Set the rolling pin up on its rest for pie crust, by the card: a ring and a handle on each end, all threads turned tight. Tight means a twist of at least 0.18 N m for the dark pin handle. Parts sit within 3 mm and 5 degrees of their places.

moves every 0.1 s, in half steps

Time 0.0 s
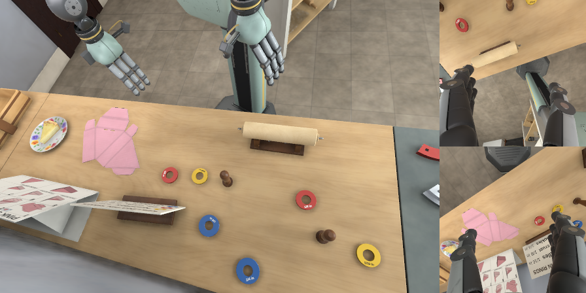C563 R404618374500600500579500438126t500425645i523574647m500574647r477574647e386536448 L500607359500600501421500562126t500576645i523426647m500426647r477426647e565530401

R499498504 L499498504
B500503501
B499510504
B499520508
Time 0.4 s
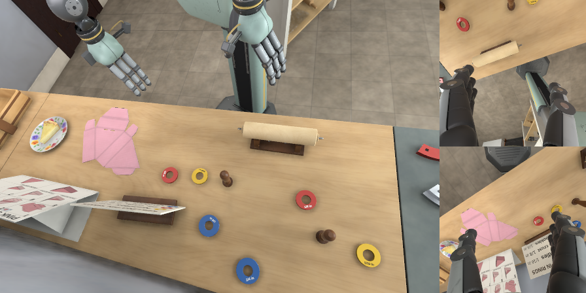C563 R406618373501600500579500439126t500425645i523574647m500574647r477574647e387536447 L502607359501600501421500561126t500576645i523426647m500426647r477426647e566530400

B498529512
B497538516
R510500497 B496545519
B496552521
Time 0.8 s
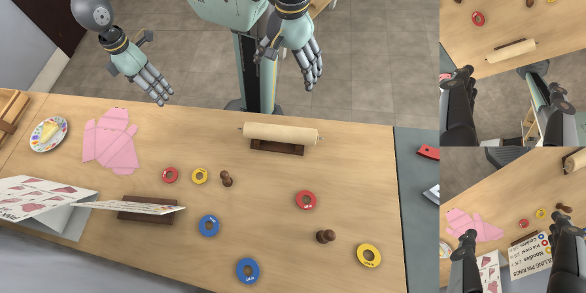C563 R428618359500600500582500443126t500425645i523574647m500574647r477574647e402536434 L524607350500600501418500557126t500576645i523426647m500426647r477426647e583530396

B496555522
L500498503 B495559524
B495559525
B495559525
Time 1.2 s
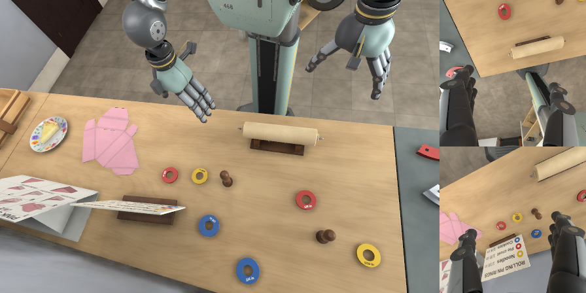C563 R455618343500600501586500449126t500425645i523574647m500574647r477574647e427536415 L551607341500600501414499552126t500576645i523426647m500426647r477426647e610530390

B495557523
B496554522
R496498505 B496548520
B497542518
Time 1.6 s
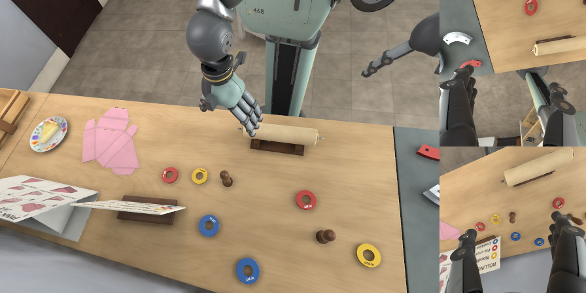C563 R487618328500600501589500455126t500425645i523574647m500574647r477574647e451536399 L584607332500600501411499545126t500576645i523426647m500426647r477426647e636530386

B498533514
B499525510
B499516506
hold
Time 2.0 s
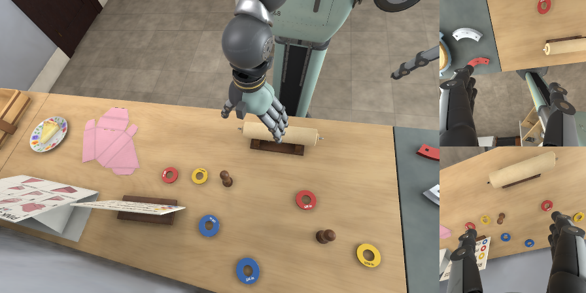C563 R499618323500600501591500458126t500425645i523574647m500574647r477574647e463536392 L596607330500600501410499543126t500576645i523426647m500426647r477426647e649530385

hold
hold
hold
hold
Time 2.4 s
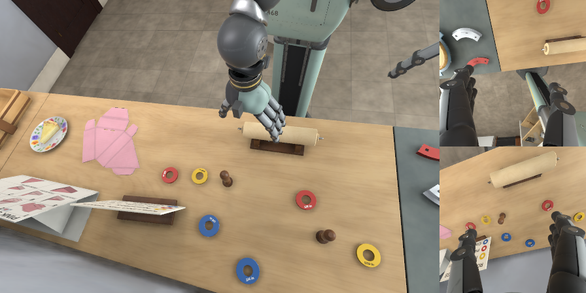C563 R498618323500600500591500457126t500425645i523574647m500574647r477574647e463536391 L594607330500600501410500543126t500576645i523426647m500426647r477426647e649530385

hold
hold
hold
hold
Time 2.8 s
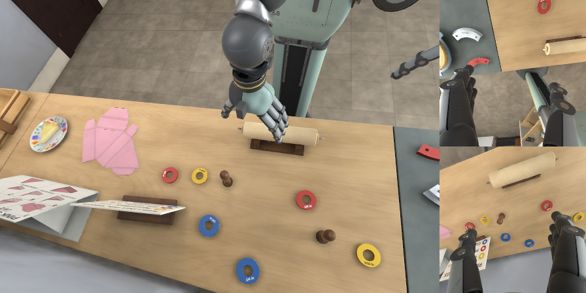C563 R499618323500600501591500458126t500425645i523574647m500574647r477574647e464536391 L596607330500600501410499543126t500576645i523426647m500426647r477426647e649530385

R482510501t500501500i500499500m500499500r500499500 L500516497499498507500t500498500i500502500m500502500r500502500
R467522497501500498500t500505500i500495500m500495500r500495500 L506536489499496517500t500495500i500505500m500505500r500505500
R455534493503500500500t500508500i500492500m500492500r500492500 L508556481500494526500t500492500i500508500m500508500r500508500e563570481
R445542490503498500500t500510500i500490500m500490500r500490500 L502568474500490533500t500490500i500510500m500510500r500510500e569588480
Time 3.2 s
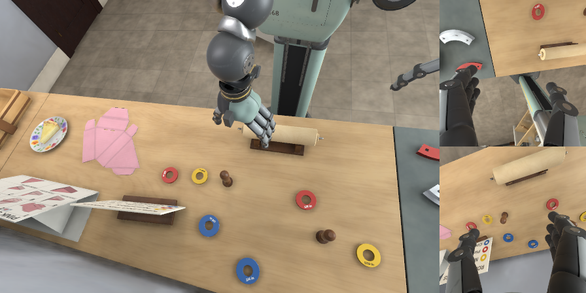C563 R493623322500600501591500458121t500429645i523568647m500568647r477568647e461539390 L596614327488599501409489540121t500571645i523432647m500432647r477432647e658540382

R429554490504498498500t500510500i500490500m500490500r500490500 L492582471500488536500t500490500i500510500m500510500r500510500e571608474
R416560491t500508500i500490500m500490500r500490500 L479592468500488536500t500492500i500510500m500510500r500510500e563618468
R411564491501500498500t500507499i500489499m500489499r500489499 L463594469501488531500t500493500i500511500m500511500r500511500
R408566495501498498500t500506499i500489499m500489499r500489499 L453592469502488524500t500494500i500511500m500511500r500511500
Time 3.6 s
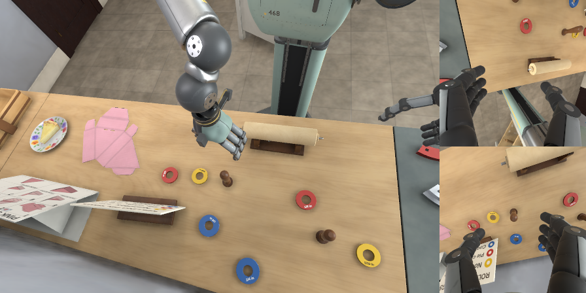C563 R476636319502600504591500458098t500440646i523555647m500555647r477555647e452546388 L591634320462593500412464532098t500560646i523444647m500444647r477444647e670563376

R410568496501498498500t500506500i500496500m500496500r500496500 L445590467502488517500t500493500i500504500m500504500r500504500
R414566497t500507499i500496500m500496500r500496500e461548488 L442582467503490510500t500493500i500504500m500504500r500504500
R437548499t500504500i500499500m500499500r500499500e469540491 L454558474502492504500i500499500m500499500r500499500e490592431
R463526502t500505501i500493500m500493500r500493500 L471532485t500495500i500506500m500506500r500506500e489614446
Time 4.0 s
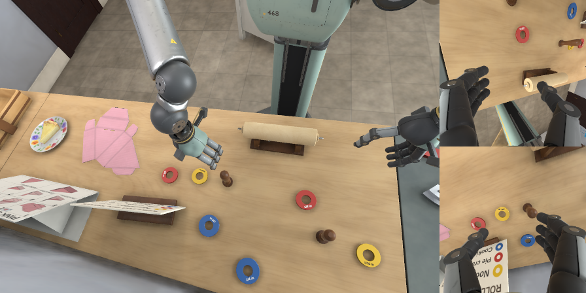C563 R457650317503600505591499459085t500447645i523549646m500549646r477549646e443555387 L579652312455589500413456524085t500553646i523450647m500450647r477450647e670582361

R474516505t500499500i500499500m500499500r500499500 L482520494500498500500t500501499i500501500m500501500r500501500e482640451
R478516506t500502499 L485518496500498500500t500499499i500501500m500501500r500501500e473626456
R475518503t500506499i500498500m500498500r500498500e491522493 L484522495501498498500t500497500i500502500m500502500r500502500e470586464
R472518501t500504500i500501500m500501500r500501500e488526493 L478522493501498498500t500484500i500508500m500508500r500508500e473554469
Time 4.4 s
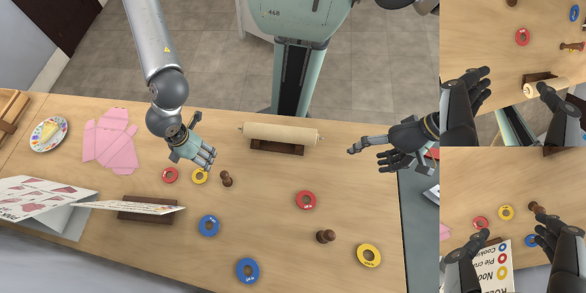C563 R453654318502600505591500459080t500449645i523547646m500547646r477547646e441558387 L576656310454589500413456523082t500552645i523453647m500453647r477453647e666605353

R469522501t500502500e489526494 L475522490501498498500t500499500i500500499m500500499r500500499e473536469
R465526503e489524494 L469526488504496495500t500501500i500498500m500498500r500498500e468526463
R461530505e488526496 L464528485503496492500i500496500m500496500r500496500e460518454
R456532504e484532498 L461532482502498491500e456514453
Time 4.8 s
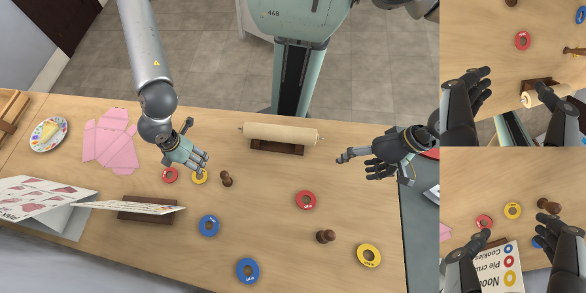C563 R444661318502600505591500459079t500451645i523548646m500548646r477548646e437563387 L568663306458591501411459520078t500549645i523453647m500453647r477453647e659610345

R452534503498498499500e482538497 L458534480502498491500e451510452
R451538505497498500500e482536497 L453534479504496488500e443498446
R447542507e483538499 L447536477502496484500e429488438
R445540506e483542499 L446538476502498481500e421484436
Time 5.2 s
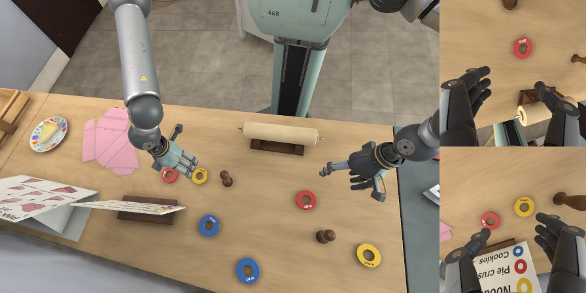C563 R433669318502600504592499460079t500451645i523548646m500548646r477548646e433570387 L557672301467594502407467517078t500549645i523453647m500453647r477453647e647610333

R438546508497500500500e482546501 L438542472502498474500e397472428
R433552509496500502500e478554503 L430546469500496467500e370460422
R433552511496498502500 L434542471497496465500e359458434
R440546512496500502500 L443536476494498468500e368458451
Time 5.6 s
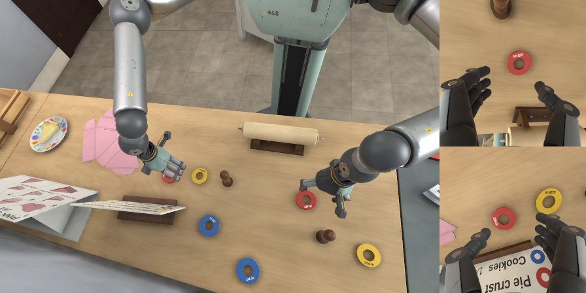C563 R421679319502600502592499460079t500451645i523548646m500548646r477548646e428580388 L545680294487599503402487515078t500549645i523453647m500453647r477453647e622603318

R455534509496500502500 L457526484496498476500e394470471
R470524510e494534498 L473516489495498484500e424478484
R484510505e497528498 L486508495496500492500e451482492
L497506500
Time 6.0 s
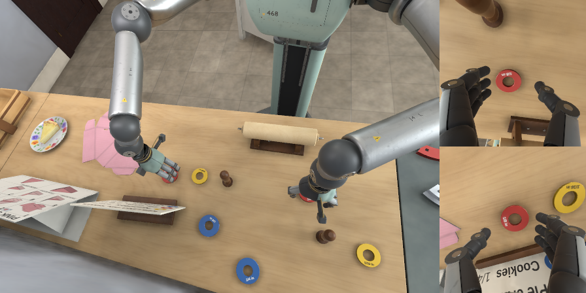C563 R413686320501600500592499460079t500451645i523548646m500548646r477548646e425586390 L538685291501600500401501514078t500549645i523453647m500453647r477453647e605597314

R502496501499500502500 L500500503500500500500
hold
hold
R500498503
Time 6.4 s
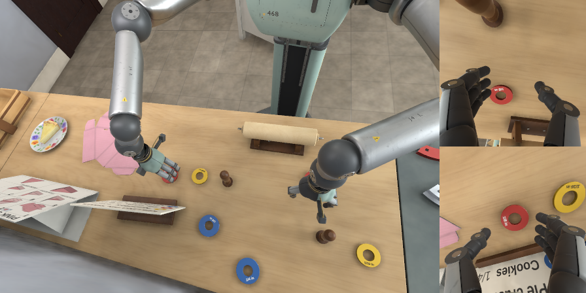C563 R413685320501600500592499461079t500451645i523548646m500548646r477548646e425586390 L538685291501600500401501514078t500549645i523453647m500453647r477453647e605597314

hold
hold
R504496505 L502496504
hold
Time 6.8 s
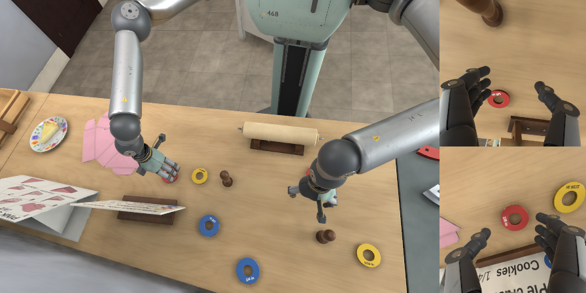C563 R413685320501600500592499461079t500451645i523548646m500548646r477548646e425586390 L538685291501600500401501514078t500549645i523453647m500453647r477453647e605597314

hold
hold
Re505506494 L506504515499500504500e512496501
L516508532498500506500e530488503
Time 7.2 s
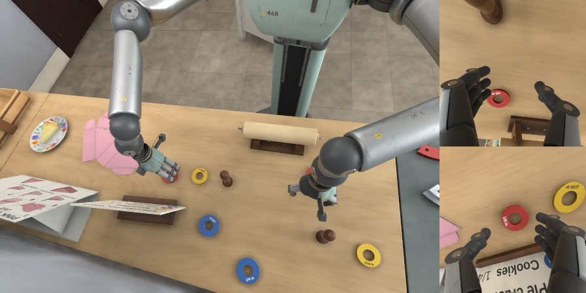C563 R413685320501600500592499461079t500451645i523548646m500548646r477548646e425586390 L539686293499600500401499514078t500549645i523453647m500453647r477453647e606596314

L528506549499500504500e538478507
L535502563e537468508
L535498565501500498500e529466508
L535494563501500496500e519462508
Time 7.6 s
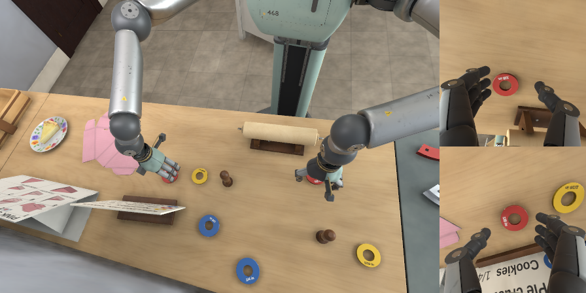C563 R413685320501600500592499461079t500451645i523548646m500548646r477548646e425586390 L546686306499600499401499514078t500549645i523453647m500453647r477453647e615590316

L528492552501500496500e508464506
L521492539e504470505
L513496523501500498500
hold
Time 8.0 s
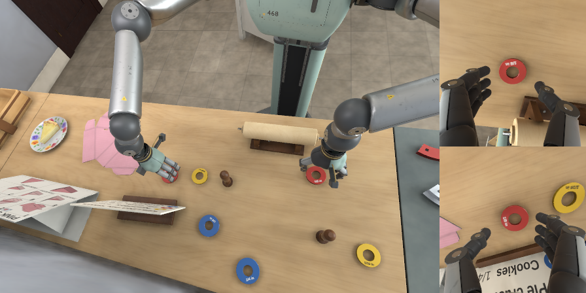C563 R413685320501600500592499461079t500451645i523548646m500548646r477548646e425587390 L550685313500600500401500514078t500549645i523453647m500453647r477453647e617583318

hold
L500498500
hold
hold
R503508502 L500508503
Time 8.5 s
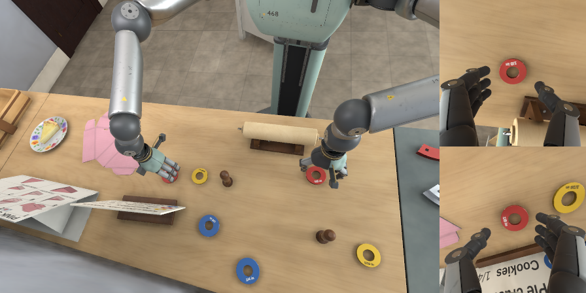C563 R413685320501600500592499461079t500451645i523548646m500548646r477548646e425587390 L550685313501600500401501514078t500549645i523453647m500453647r477453647e617583318

R507528501 L499528502
R507542501 L499544502
R503544500 L500546500
R500536503 L502538501
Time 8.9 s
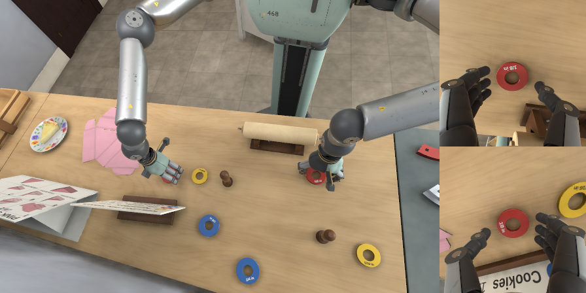C563 R414693320501600500592499460079t500451645i523548646m500548646r477548646e426592389 L550693313501600500401501514078t500549645i523453647m500453647r477453647e615588317

R502528504 L500530503
R502520504 L500522503
R502516504 L502516501
R502516504 L502516501
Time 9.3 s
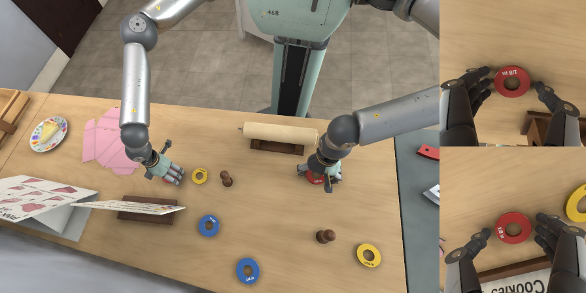C563 R414697320501600499592499460079t500451645i523548646m500548646r477548646e426594388 L550697313501600499401501514079t500549645i523453647m500453646r477453646e614590316

hold
R500518503t500503500i500496500m500496500r500496500 L502514501t500496499i500503500m500504500r500504500
Rt500507500i500492500m500493500r500493500 Lt500493500i500507500m500507500r500508500
Rt500511500i500489500m500489500r500489500 Lt500489500i500510500m500511500r500511500
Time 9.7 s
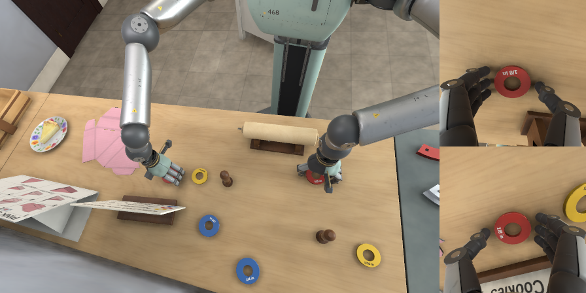C563 R414697320501600499592499461079t500450645i523547646m500547646r477547646e427595387 L550697313501600500401501514078t500549645i523453646m500453646r477453646e614591316

Rt500513501i500487501m500487501r500487501 L500512503t500487500i500512500m500513500r500513500
R499516504 Li500511500
Rt500512500i500495500m500495500r500495500 Lt500489500i500505500m500505500r500505500
Ri500495500m500495500r500495500 Lt500495500i500505500m500505500r500505500
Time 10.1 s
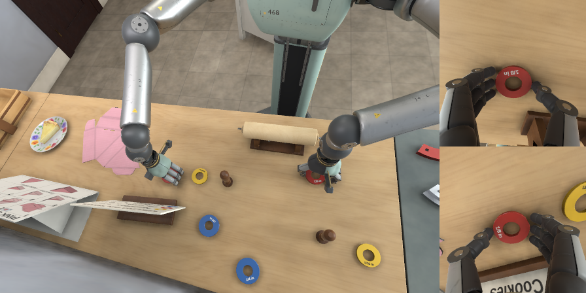C563 R414696319501600499592499460064t500457645i523538646m500538647r477537647e427595387 L550697313501600500401501514064t500543645i523462646m500461646r477462646e614591316

Rt500500499i500499500m500499500r500499500 L500512503t500501500m500500501r500505501
Rt500503500i500498500m500497500r500498500 Lt500501500
R499516507t500505500i500497500m500496500r500497500 Lt500499500i500500501r500500501
Lt500495500i500501500m500502500r500502500
Rt500506500i500497500m500496500r500496500 Lt500493500m500503500
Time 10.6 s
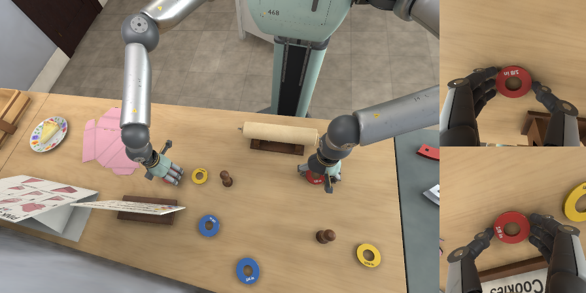C563 R414697319501600499592499461063t500457645i523537646m500538646r477537647e427595388 L550697313501600500401501514064t500543645i523464646m500461646r477462646e614590316

Li500502500r500503500
R498516506 Lr500504500
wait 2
R498508506 L500494503
R498500506 L502476504502498501500
